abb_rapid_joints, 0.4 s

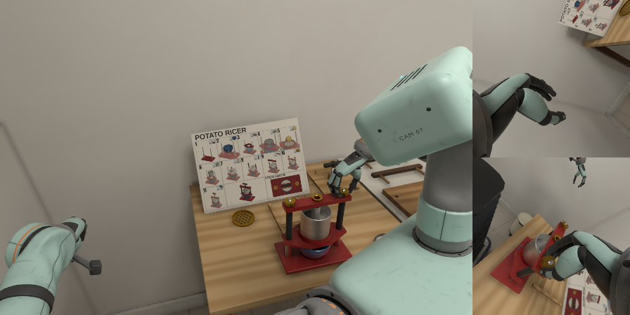R joints 30 66 -2 135 -117 101 142, 345 -210 225, 0 -1 -100, 39 92 -1, 21, tips 9 22 104, 19 53 105, 4 58 105. L joints 14 93 0 106 94 -48 5, 520 443 271, 40 17 -90, -84 47 -28, 34, tips 12 -16 104, 18 -63 105, 4 -63 105. Torso joints 259. Base. Camera -83 376 745, 75 -44 -50, -54 -84 -7
T_ROB_R: MoveAbsJ [29.9,65.5,-1.6,135.1,-117.0,101.4,141.8], vmax, fine, tool0;
T_ROB_R: g_MoveTo 21.1;
T_ROB_R: Set_thumb [9.4,21.8,104.4];
T_ROB_R: Set_index [18.6,53.4,104.8];
T_ROB_R: Set_middle [3.6,57.7,105.5];
T_ROB_L: MoveAbsJ [14.5,92.8,-0.1,105.8,93.9,-47.5,4.6], vmax, fine, tool0;
T_ROB_L: g_MoveTo 34.1;
T_ROB_L: Set_thumb [12.4,-15.9,104.4];
T_ROB_L: Set_index [18.1,-62.6,105.3];
T_ROB_L: Set_middle [3.6,-62.6,104.9];
Set_torso [258.8];
Set_base [0.0,0.0,0.0];

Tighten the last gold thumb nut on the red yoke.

T_ROB_R: MoveAbsJ [30.1,65.6,-1.7,134.8,-117.3,101.2,142.0], vmax, fine, tool0;
T_ROB_R: g_MoveTo 23.4;
T_ROB_R: Set_thumb [9.7,20.9,104.4];
T_ROB_R: Set_index [18.6,54.6,105.2];
T_ROB_R: Set_middle [3.6,58.8,105.6];
T_ROB_L: MoveAbsJ [14.8,92.7,-0.4,105.8,93.8,-47.6,4.7], vmax, fine, tool0;
T_ROB_L: Set_thumb [12.5,-16.0,104.5];
T_ROB_L: Set_index [18.1,-62.7,105.3];
T_ROB_L: Set_middle [3.6,-62.4,104.9];
Set_base [0.1,-0.1,0.0];
